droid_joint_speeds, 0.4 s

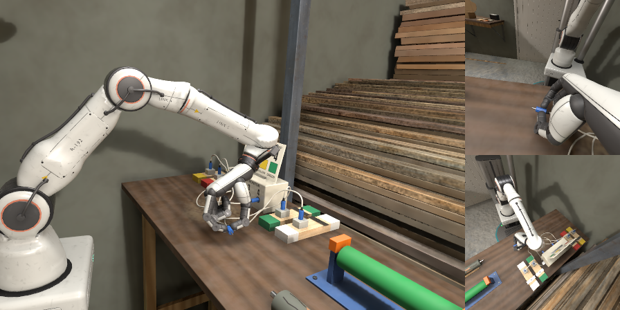R joints -6 35 81 -63 132 150, 540 -56 33, -1 -42 -91, -100 5 -1, 0, tips 25 52 154, 26 81 156, 9 63 92, -15 60 82, -31 59 74. Torso joints 398. Base. Camera 266 -809 443, 33 91 -24, 94 -33 5

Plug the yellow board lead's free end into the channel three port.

[-0.39, -0.61, 0.54, -0.15, -0.27, -0.36, 1.00, -0.001, 0.009, -0.003, 0.004, -0.008, -0.003, 0.000, 0.002, -0.006, 0.000, 0.001, -0.003, -0.002, 0.000, -0.003, 0.000, 0.000, 0.000, 0.000]
